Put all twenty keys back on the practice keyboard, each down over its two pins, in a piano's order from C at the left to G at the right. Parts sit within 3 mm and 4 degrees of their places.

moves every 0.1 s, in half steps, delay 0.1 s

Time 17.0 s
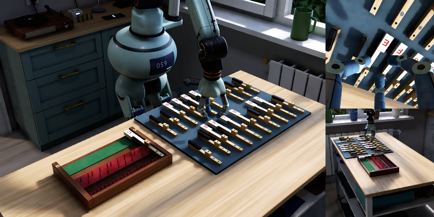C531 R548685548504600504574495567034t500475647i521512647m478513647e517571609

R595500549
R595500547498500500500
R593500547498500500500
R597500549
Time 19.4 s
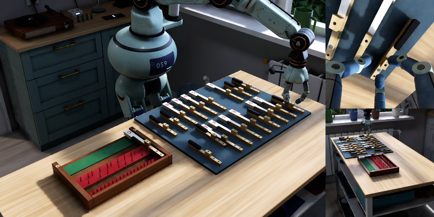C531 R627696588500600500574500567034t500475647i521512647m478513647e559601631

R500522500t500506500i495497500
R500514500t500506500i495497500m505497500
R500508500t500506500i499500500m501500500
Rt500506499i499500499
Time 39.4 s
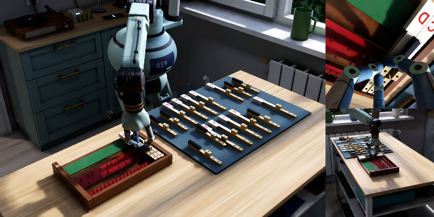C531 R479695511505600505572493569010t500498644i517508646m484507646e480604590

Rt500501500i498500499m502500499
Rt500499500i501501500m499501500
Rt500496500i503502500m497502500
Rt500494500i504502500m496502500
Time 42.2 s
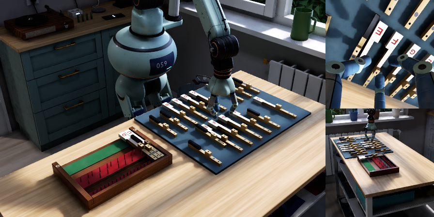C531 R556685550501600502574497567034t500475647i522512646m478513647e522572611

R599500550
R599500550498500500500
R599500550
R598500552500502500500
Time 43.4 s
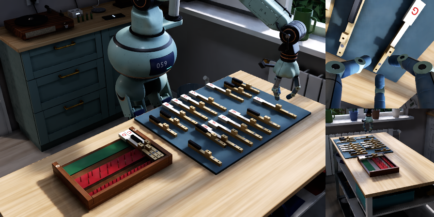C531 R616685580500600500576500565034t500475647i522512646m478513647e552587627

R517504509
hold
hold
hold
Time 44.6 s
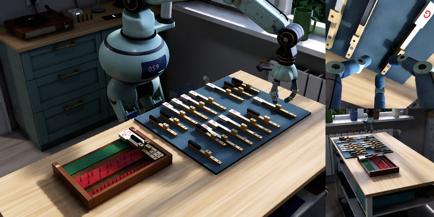C531 R609686572500600500575500566034t500475647i522512646m478513647e543591618

R500500500 B501467503
B502469503
B502474502
B501479502
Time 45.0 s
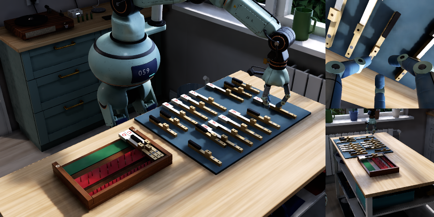C531 R600686563500600500575499567034t500475647i522512646m478513647e534591609

B500484502
B500491501
hold
hold
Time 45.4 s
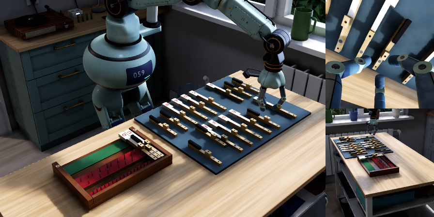C531 R596686560500600500574499567034t500475647i522512646m478513647e530591606

hold
R500500500
hold
hold
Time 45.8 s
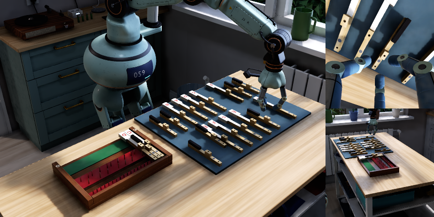C531 R597686561500600500574500567034t500475647i522512646m478513647e531591606

hold
R500514500
R498528500
R498534502
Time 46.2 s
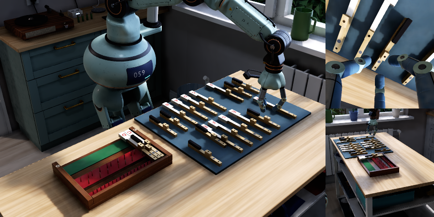C531 R597689561500600500574500567034t500475647i522512646m478513647e531593606

R498530502
R500518502
R500508500
hold
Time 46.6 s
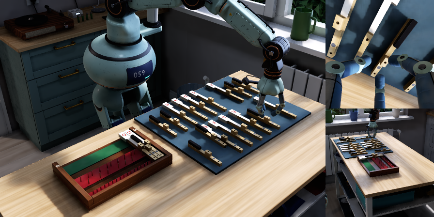C531 R597693561500600500574500567034t500475647i522512646m478513647e531595606

hold
hold
R500504500
R500510500
R500518500
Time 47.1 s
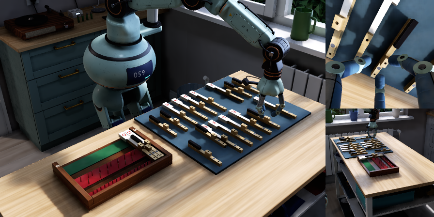C531 R597694561500600500574500567034t500475647i522512646m478513647e531596606

R500522500t500506500i496498500m504498500
R500522500
R500520500t500506500i496498500m504498500
R500516500t500506500i496498500m504497500
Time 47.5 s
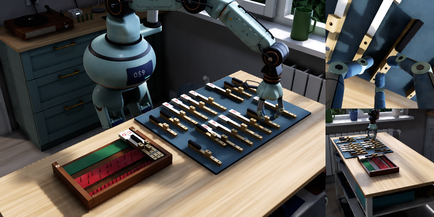C531 R597699561500600500574500567026t500480647i519511646m482511647e532599605

R500510500t500506500i496498500m504497500
Rt500506500i500501500m500500499
Rt500506500i501501500m500501500
Rt500506500
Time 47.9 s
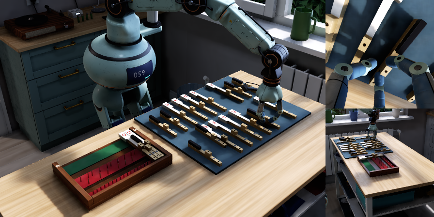C531 R597700561500600500574500567020t500487647i518510647m482510647e532600605

Rt500506500
Rt500506500
Rt500502499i497499499m503499499
Rt500503497i493496497m507496497
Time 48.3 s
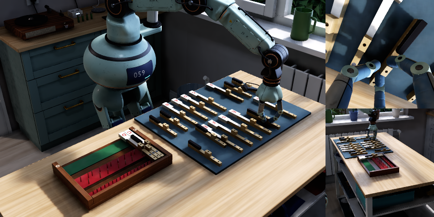C531 R597700561500600500574500567017t500494647i519511647m482510647e532600605

Rt500504497i491495496m509495496
hold
Rt500503499i491497497m509497497
hold
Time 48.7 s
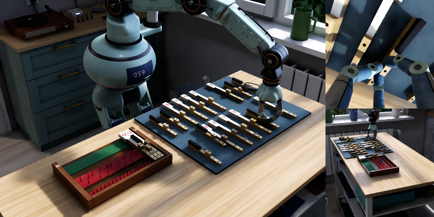C531 R597700561500600500574500567010t500497644i517508646m484507646e532600605

hold
hold
Rm508498496
hold
R500498500
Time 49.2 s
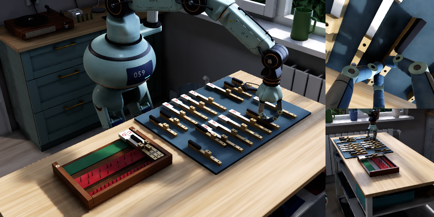C531 R597700561500600500574500567010t500497644i517508646m484507646e532600605

R500494500
R500480500
R496464498
R481440491i491497496m508499497
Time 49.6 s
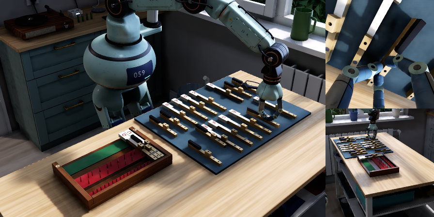C531 R596696561500600500574500567010t500497644i517508646m484506646e531597605

R461428481
R434440467
R413466455502500502500
R403486453504500502500
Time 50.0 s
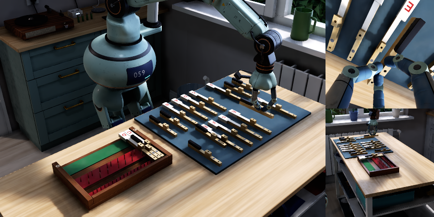C531 R586685556501600500574500567010t500497644i517507646m484507646e526584604

R401494450504500500500
R401498450i491498496
R399500450502500500500
R401500450504500500500
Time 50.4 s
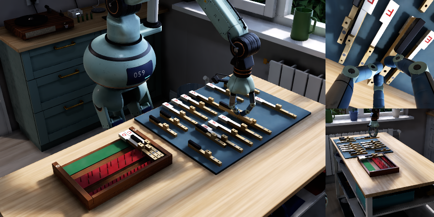C531 R564684545501600502574498567010t500497644i517507646m484507646e515575598

R401498450
R399500450502500502500
R399500450502500502500i491499497
R399500450
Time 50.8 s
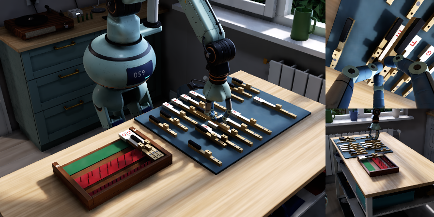C531 R539684533501600505574497567010t500497644i517507646m484507646e501571590

R401500450502500500500
R399500450504500500500
R401500450
R401500450502500500500
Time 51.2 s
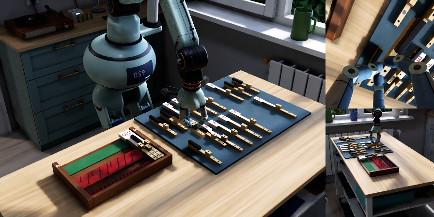C531 R518684522501600507574495567010t500497644i517508646m484507646e490571584

R401500450502500500500i491498496
R399500450502500500500
R401502450502498502500
R405504451502498502500
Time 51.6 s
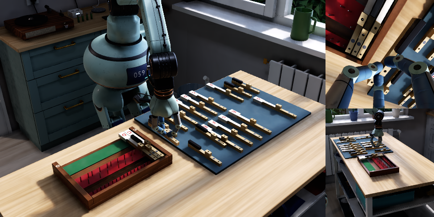C531 R496684511501600508574494567010t500497644i517507646m484507646e479575578

R413506455502500500500
R434512469
R461516483
R485510491
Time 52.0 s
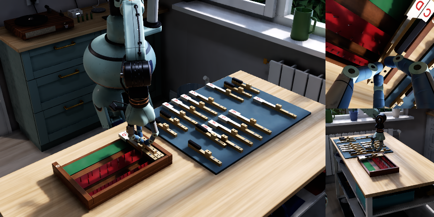C531 R482686505501600510574493567010t500497644i517507646m484507646e472580574

R494504496
hold
hold
hold
R502506502502500498500
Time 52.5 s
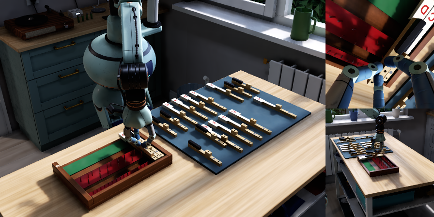C531 R480687504501600509574493567010t500497644i517507646m484507646e471582573

R502512504m509500497
R500516502502500498500
R500516500
R500516500t500501499m508499497
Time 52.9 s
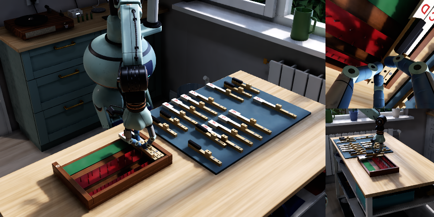C531 R481689504502599511574491567010t500497644i517507646m484507646e471584572

R500512500
R500510500
R500508500
R500508500
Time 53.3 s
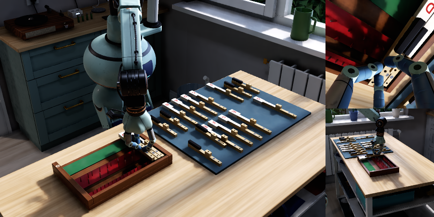C531 R481692504502599511574491567010t500497644i517507646m484507646e471585572

R500508500
R500510502498498498500
R498514502494500496500
R498512504492502493500
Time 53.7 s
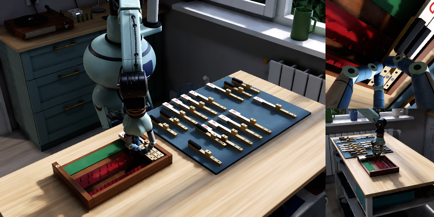C531 R481694504503599510573491568010t500497644i517507646m484507646e470585572

R498508504494502494500
hold
R500502500
Ri491499497
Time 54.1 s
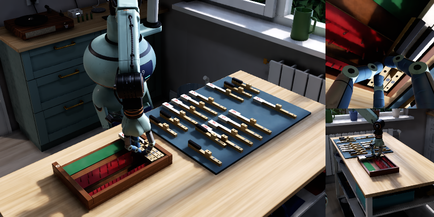C531 R480695505506600507574491567010t500497644i517507646m483507646e470584572

hold
Ri493499498m506499498
Rt500501500i498499499m502500499
Rt500499500i501500500m499501500
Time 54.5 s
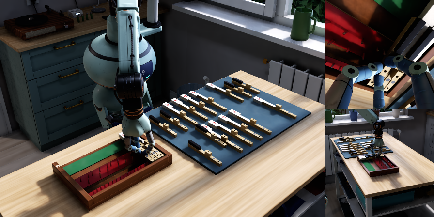C531 R480696505506600507574491567010t500497644i517508646m483507646e470584572

Rt500496500i503502500m497502500
Rt500494500i504503500m496503500
Rt500483502i508506500m492506500
Rt500484502i506506500m495505500
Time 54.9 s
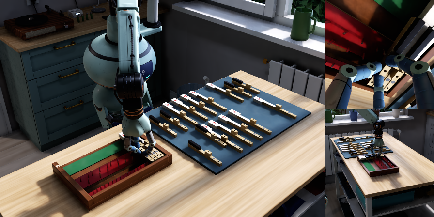C531 R480696505506600507574491567018t500493644i520509646m480509646e470584572

Ri506507501m500502501
Rt500494501i505507501m504499501
R500498502i505507501
R500492500t500496501i507509502m501500500
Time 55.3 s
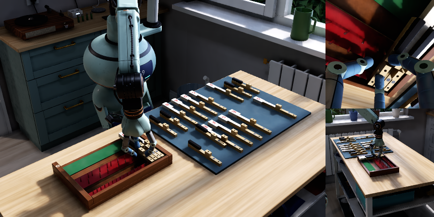C531 R480695505506600507574491567033t500479646i524511645m478512647e470584572

R500480500
R506468504i505508501
R533460519
R562460531i498500500
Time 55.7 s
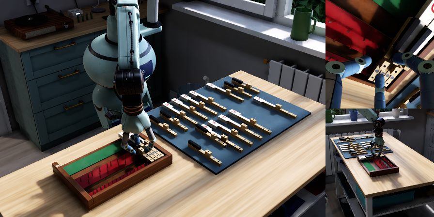C531 R481690505507600507574491567041t500475647i530519647m479512647e471579574

R585472543498500502500i493494500
R593486547i491492500
R595496549498500502500
R595498549498500502500
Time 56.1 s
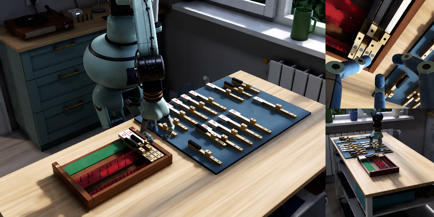C531 R497685513506600505574492567037t500475647i526516647m479512647e479573579

R597500549500500502500
R595500547500500502500
R595500547498500502500
R595500547
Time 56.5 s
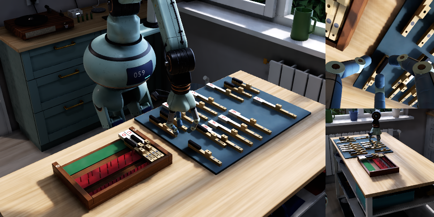C531 R518685524504600504574495567034t500475647i522512647m479512647e490570585

R595500549
R593500549498500502500
R595500549
R597500549
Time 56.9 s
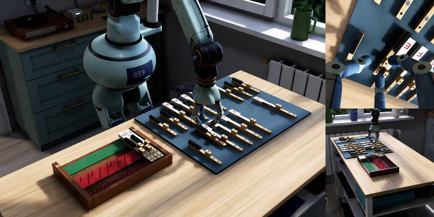C531 R542685536502600502574497567034t500475647i522512647m479512647e504570593

R595500547500500500500
R595500547498500502500
R595504549498502502500
R595508549498500502500
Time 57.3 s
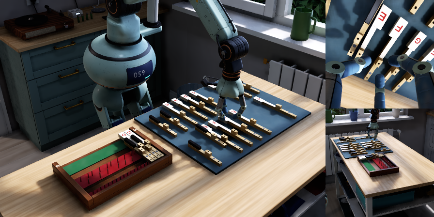C531 R563685546501600501574499567034t500475647i522512647m479512647e515574599

R589520547498500502500
R581530540
R552534526
R525534512
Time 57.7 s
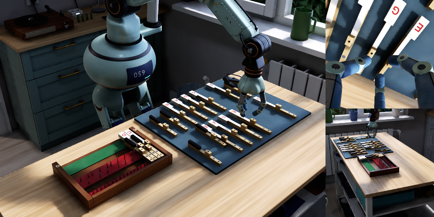C531 R581690556499600500575501567034t500475647i522512647m479512647e524584603

R506520502
hold
hold
R500504500
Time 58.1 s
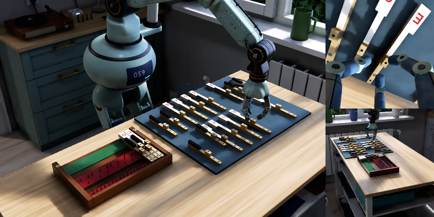C531 R583694556499600500575500567034t500475647i522512647m479512647e525586602

R498508500
R498516500
R498520502t500506500i495497500m505497500
R500522502
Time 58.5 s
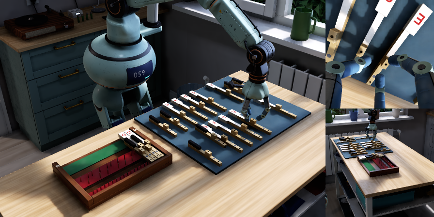C531 R582695556500600500575500567034t500475647i522512647m479512647e525586602

R500522500t500506500i495497500m505497500
R500516500500500498500t500506500i495497500m505497500
R500508500t500506500i499500500m501500500
Rt500506499i499500499m501500499
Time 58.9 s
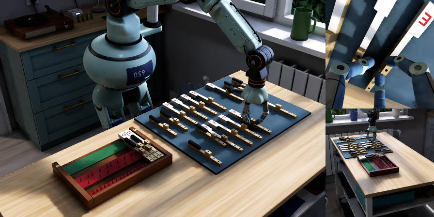C531 R582700557500600500575500567022t500483647i518509648m483509648e526589602

Rt500506500
Rt500505500
Rt500505500
Rt500506500
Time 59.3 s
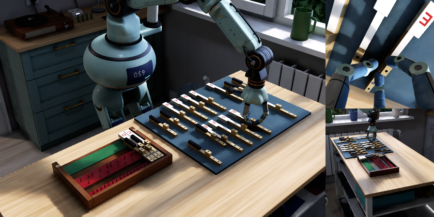C531 R582700557500600500575500567018t500490647i518510647m482509647e526589602

Rt500505500
Rt500502498i495498498m504498498
Rt500503497i491496496m509496496
Rt500503497
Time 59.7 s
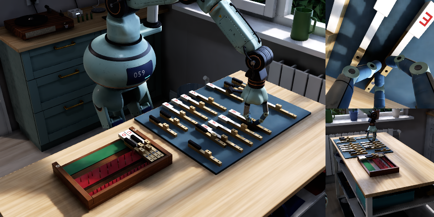C531 R582700557500600500575500567014t500495647i518509647m482509647e526589602

Ri491496496
hold
hold
Ri492498497
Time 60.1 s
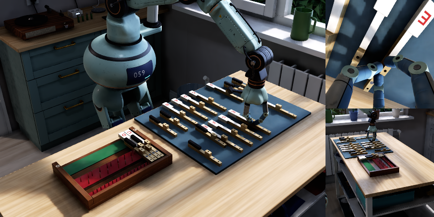C531 R582700557500600500575500567010t500497644i517507646m483507646e526589602

hold
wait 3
R500496500
R500482500
R498466498
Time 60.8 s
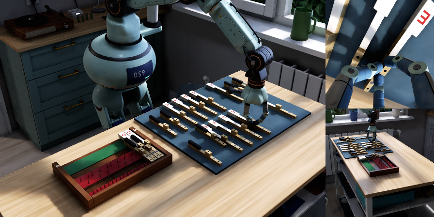C531 R582699557500600500575500567010t500497644i517507646m483507646e526588602

R486444493
R467430485
R442440474
R419464462504500500500
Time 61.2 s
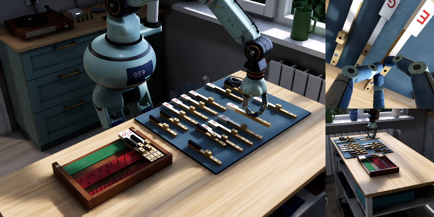C531 R579689555501600500575500567010t500497644i517507646m483507646e522580602

R407484457
R407492455504500500500
R407498457504500500500
R407500457504500500500
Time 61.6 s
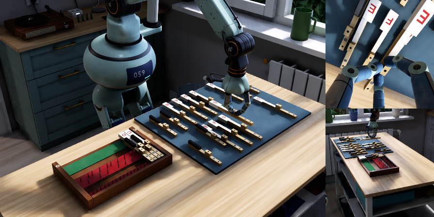C531 R560684546501600502574498567010t500497644i517507646m483507646e512571598

R407500457
R405498455502500500500
R405500455504500500500
R405500457504500500500
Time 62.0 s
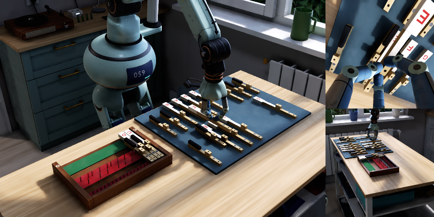C531 R537683536502600505574496567010t500497644i517506646m483507646e499568590

R407500457
R405500457502500500500
R407500457504500500500
R407500455
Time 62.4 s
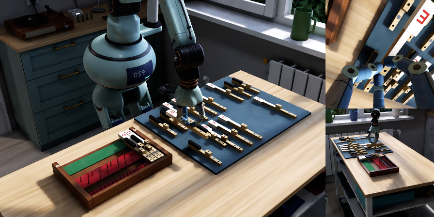C531 R516683526502600507574494567010t500497644i517506646m483507646e488568585

R407500455502500500500
R407500455502498500500
R405502457504498500500
R407502457504500500500
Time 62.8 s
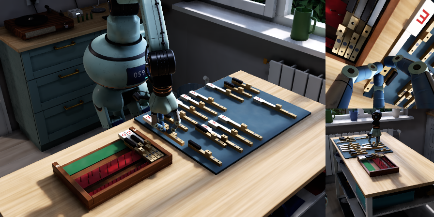C531 R496684517503600509574492567010t500497644i517506646m483507646e477572579

R409504455
R419508462502500500500
R442512474
R467514483
